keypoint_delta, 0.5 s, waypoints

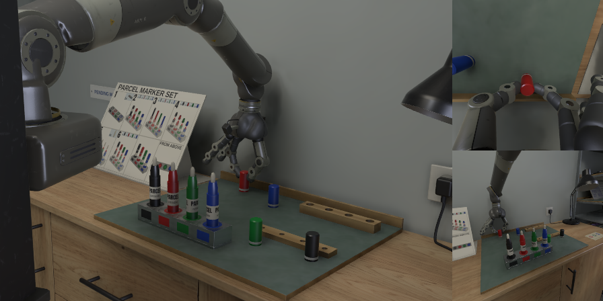R 59 411 1482, -4 100 4, -73 -6 68, 20, tips 0 -24 175, 30 120 160, 0 20 177, -30 120 160. Base. Camera 480, 0 23 97, 100 -2 0

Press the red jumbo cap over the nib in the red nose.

R469446450489498510513500490t500538480i500485510m500448464r500485510 B500500500
